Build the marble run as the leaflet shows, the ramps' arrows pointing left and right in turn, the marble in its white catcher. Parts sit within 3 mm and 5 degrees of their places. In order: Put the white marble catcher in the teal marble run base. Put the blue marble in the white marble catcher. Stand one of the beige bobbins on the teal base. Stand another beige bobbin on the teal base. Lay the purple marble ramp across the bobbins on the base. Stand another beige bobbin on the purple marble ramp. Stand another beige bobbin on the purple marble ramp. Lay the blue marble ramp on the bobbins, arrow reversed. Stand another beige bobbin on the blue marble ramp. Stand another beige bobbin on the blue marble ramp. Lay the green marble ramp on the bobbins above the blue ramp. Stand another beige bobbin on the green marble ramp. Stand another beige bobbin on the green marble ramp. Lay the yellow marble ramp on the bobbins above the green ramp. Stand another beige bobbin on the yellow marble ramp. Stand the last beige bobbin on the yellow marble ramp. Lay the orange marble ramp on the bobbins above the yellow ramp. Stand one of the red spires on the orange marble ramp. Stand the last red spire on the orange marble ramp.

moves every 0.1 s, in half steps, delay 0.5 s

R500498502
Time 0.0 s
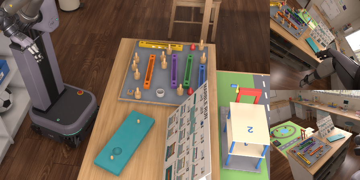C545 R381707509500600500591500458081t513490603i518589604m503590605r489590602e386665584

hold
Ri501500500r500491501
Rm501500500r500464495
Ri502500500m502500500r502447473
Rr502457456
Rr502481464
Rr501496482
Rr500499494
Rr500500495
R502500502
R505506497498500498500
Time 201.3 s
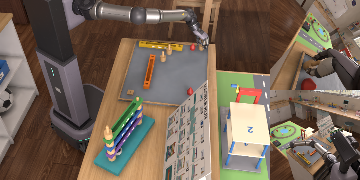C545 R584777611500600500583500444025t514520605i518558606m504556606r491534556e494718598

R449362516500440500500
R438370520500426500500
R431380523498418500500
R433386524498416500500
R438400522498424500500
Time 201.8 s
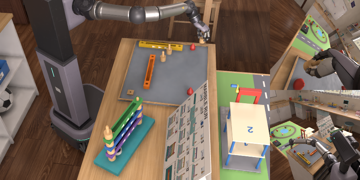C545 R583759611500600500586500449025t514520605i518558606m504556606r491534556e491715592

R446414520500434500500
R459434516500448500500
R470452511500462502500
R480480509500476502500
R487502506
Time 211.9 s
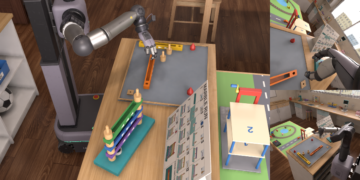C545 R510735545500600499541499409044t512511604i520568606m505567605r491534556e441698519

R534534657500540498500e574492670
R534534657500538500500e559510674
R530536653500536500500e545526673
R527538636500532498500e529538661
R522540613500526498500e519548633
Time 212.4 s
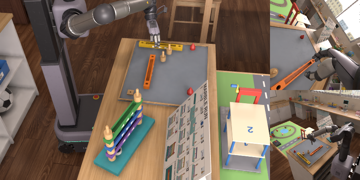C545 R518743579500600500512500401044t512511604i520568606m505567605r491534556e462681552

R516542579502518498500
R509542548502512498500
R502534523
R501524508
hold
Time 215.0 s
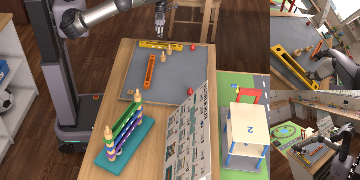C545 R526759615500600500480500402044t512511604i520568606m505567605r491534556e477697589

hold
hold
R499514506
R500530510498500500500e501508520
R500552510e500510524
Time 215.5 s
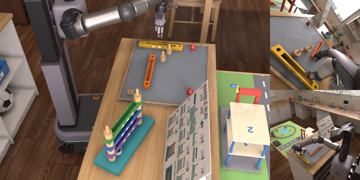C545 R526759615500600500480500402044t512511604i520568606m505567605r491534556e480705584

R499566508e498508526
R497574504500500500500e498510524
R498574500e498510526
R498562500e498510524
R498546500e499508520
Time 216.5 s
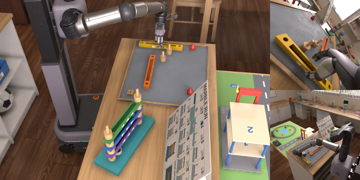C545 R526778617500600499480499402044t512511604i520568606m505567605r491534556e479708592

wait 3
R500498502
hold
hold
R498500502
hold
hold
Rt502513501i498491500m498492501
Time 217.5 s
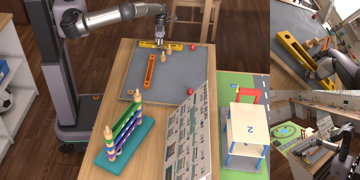C545 R526779617500600500480500402044t512511604i520568606m505567605r491534556e479708593

hold
Ri499491500m498492500
Rt501506499i499493499m500493499
Rt501508498i499491499m500490498
Rt501511497i499491499
Rt501513497i500491499m500490498
Rt501516496m501490497
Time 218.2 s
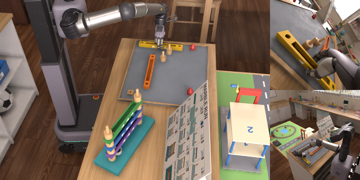C545 R526780617500600500480500402028t514520605i518561606m503561606r491534556e479708593

Rt500518496m501489496
Rt500521495m501488495
hold
hold
hold
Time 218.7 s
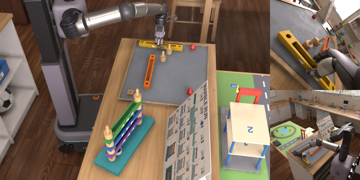C545 R526780617500600500480500402025t514519605i518557606m503556606r491534556e479708593

R498482500
R498462500
R498432502
R496412497500498500500e484440497
R489398478500492500500e474410484
R482396450500484500500e466394456
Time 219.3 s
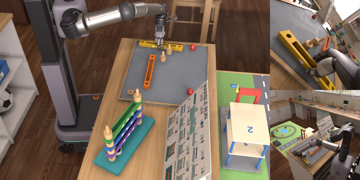C545 R526779617500600500480500402025t514519605i518557606m504556606r491534556e479708593

R471404414500474500500e459388416
R463418387500464500500e450396385
R458430370500458500500e438410367
R455436365500456502500e425426360
R452438367500454502500e413442361
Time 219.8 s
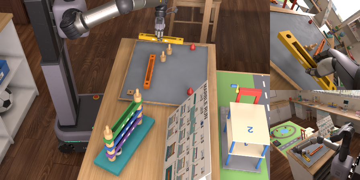C545 R525761614500600500484500401025t514519605i518557606m504556606r491534556e475693590

R452438367500454502500e403460359
R452438367500454500500e396486352
R453438365498456500500e390510353
R455438365498456500500e383534358
R454440367498456502500e385574356
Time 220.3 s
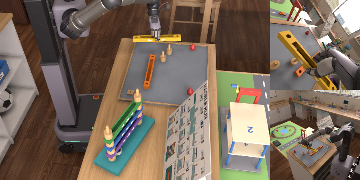C545 R517746586500600500514500401025t514519605i518557606m504556606r491534556e462674562

R456440369500454502500e397622360
R456442369500454502500e413662375
R457440365500456500500e430672406
R457440364498456500500e443664436
R455440365498458502500
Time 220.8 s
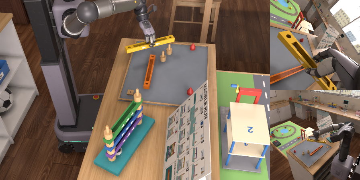C545 R507732557501600500547500412025t514519605i518557606m504556606r491534556e437677530

R454444367498458502500
R458448380498462502500
R466456397498466502500
R474466421498474502500
R481476442500480500500
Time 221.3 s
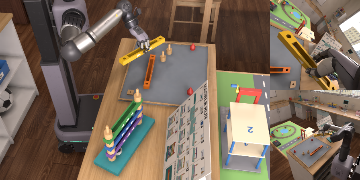C545 R498719528501600500574500433025t514519606i518557606m504556606r491534556e422710510

R489494466500488500500
R495508483
hold
R500506500
Re490498500
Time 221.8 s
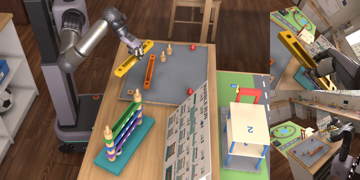C545 R491711506500600500588500452025t514519606i518557606m504556606r491534556e418719509

hold
hold
hold
hold
hold
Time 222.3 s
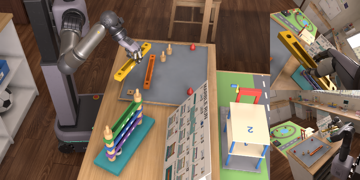C545 R490712503500600500589500454025t514519606i518557606m504556606r491534556e417721509

hold
hold
R501498504
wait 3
R500498502500498500500
hold
B499497500
B498487499
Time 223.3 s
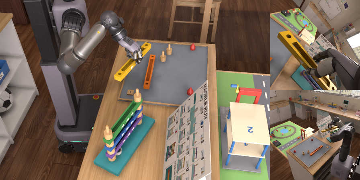C545 R491712504500600500589500454025t514519606i518557606m504556606r491534556e417721509

B495473499
B492459498
B490449498
B489442497
B488440497
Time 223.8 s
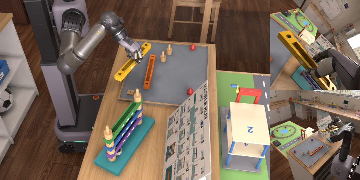C545 R490712502500600500589500455025t514519606i518557606m504556606r491534556e416721507

B489441498
B490446498
B491455498
B493466498
B496479499
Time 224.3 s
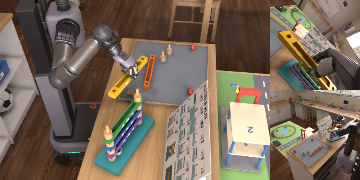C545 R485712473500600500589500454025t514519606i518557606m504556606r491534556e411721479

R503496509
hold
hold
hold
hold
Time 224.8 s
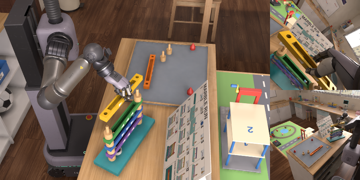C545 R480712450500600501588500453025t514519606i518557606m504556606r491534556e407721457

hold
hold
hold
hold
hold
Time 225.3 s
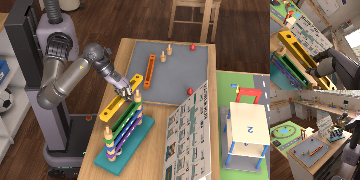C545 R480712451500600500588500453025t514519606i518557606m504556606r491534556e407721457

R498512498
R499524496502498498500
R499538496e482526499
R498542498
R500534500
R500520502
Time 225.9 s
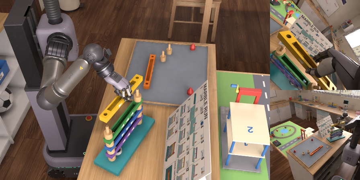C545 R480712451500600500588500453025t514519606i518557606m504556606r491534556e407721457

R500508502
hold
hold
hold
hold
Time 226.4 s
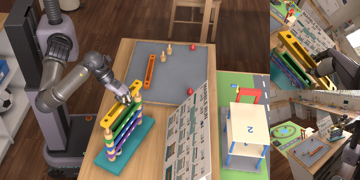C545 R480720449501600501589500454025t514519606i518557606m504556606r491534556e403726457

R500500502502500500500
R500502502502502498500e490500500
R500506502
R500510502
R499512504
R500512502
R500512502
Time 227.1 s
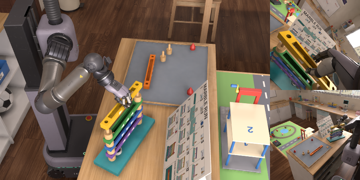C545 R480721449501600502589500454025t514519606i518557606m504556606r491534556e403727457

R500514502
R500514502
R500512502
R502512502
R502512502
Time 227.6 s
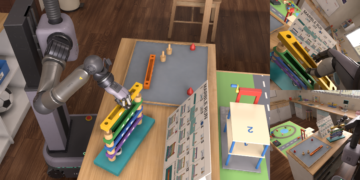C545 R480723449502600502588500453025t514519606i518557606m504556606r491534556e401728457

R502514502500498500500
R500512502
R500512502
R500512502
R501512504
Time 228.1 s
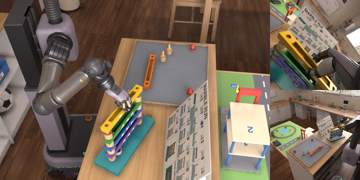C545 R480727449502600502588500453025t514519606i518557606m504556606r491534556e400730458

R501512504
R500510502
hold
R500502502
R502498502t497506498m500498499
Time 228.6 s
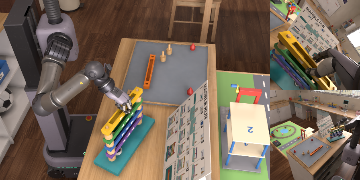C545 R480730449501600502589500454025t514519606i518557606m504556606r491534556e399732458

Rt497510497m499496498
Rt497515496m499495497
Rt498520495m500493497
Rt499525493m501492497
Rt500528491m501490496
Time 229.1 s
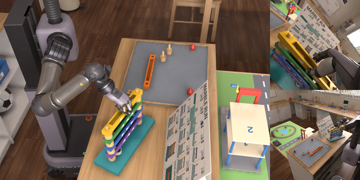C545 R480731450502600502589499454025t514519606i518557606m504556606r491534556e398732458

Rt500517496i500495499m501493498
Rt500501500i500498500m500498500
Rt500497500i500499500m499500500
R500500502t500496500i500501500m499501500
Rt500496499i499503499m499503499
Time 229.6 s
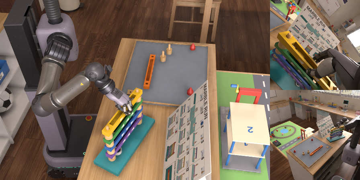C545 R480731450502600502589500454025t513520605i518558607m503557606r491534556e399732458

Rt500495499i499508499m500506499
R500492502t499494500i501510499m502508500
R500478502t499496500i502506499
R502460511m502503500
R511446530
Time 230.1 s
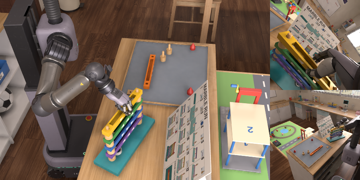C545 R480731450502600502589500454030t513517605i518559607m502559606r491534556e399732458

R521444560i501500500m501501500
R533456596
R543474626498498502500
R548490641t500501500
R550498646
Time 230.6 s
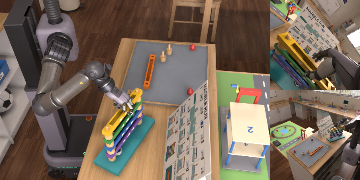C545 R480727450502600503589500454043t513511605i519568605m504567606r491534556e401729457

R549502648500498500500
R549504648
R549508648
R549512648500498500500
R550518646
